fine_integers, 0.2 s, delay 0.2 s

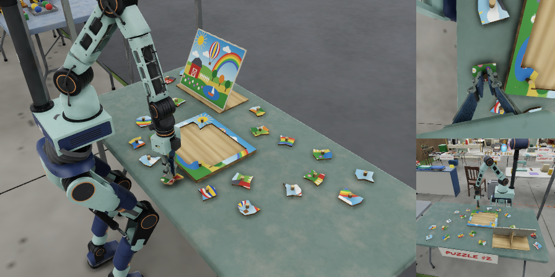R 196 -327 49, 1 0 -100, 93 37 1, 12. Base. Camera -321 -1324 1019, 46 66 -59, 81 -59 -3
19617,-32749,4893,17608,25954,59,1203,0,0,0

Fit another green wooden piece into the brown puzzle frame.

23190,-26116,8298,11729,29159,69,26,2,-15,0
